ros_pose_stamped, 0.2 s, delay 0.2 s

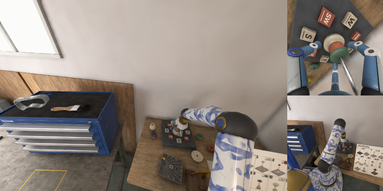R 636 21 99, 34 2 -94, 93 12 34, 78, tips 0 -49 146, 40 23 146, -40 23 146. Base. Camera 27 171 771, 82 19 -53, 23 -97 0
pose: {position: {x: 0.6355, y: 0.0212, z: 0.0989}, orientation: {x: 0.652, y: 0.739, z: 0.123, w: 0.121}}
gripper: {position: 0.0781}
thumb: {thumb_x: 0.0000, thumb_y: -0.0486, thumb_z: 0.1463}
index: {index_x: 0.0403, index_y: 0.0231, index_z: 0.1462}
middle: {middle_x: -0.0400, middle_y: 0.0230, middle_z: 0.1465}
base: {forward: 0.0000, left: 0.0000, turn_left: 0.000}

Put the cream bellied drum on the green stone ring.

pose: {position: {x: 0.6331, y: 0.0212, z: 0.1061}, orientation: {x: 0.652, y: 0.739, z: 0.123, w: 0.121}}
gripper: {position: 0.0821}
thumb: {thumb_x: 0.0000, thumb_y: -0.0486, thumb_z: 0.1462}
index: {index_x: 0.0426, index_y: 0.0249, index_z: 0.1465}
middle: {middle_x: -0.0422, middle_y: 0.0248, middle_z: 0.1467}
base: {forward: 0.0001, left: 0.0001, turn_left: 0.000}
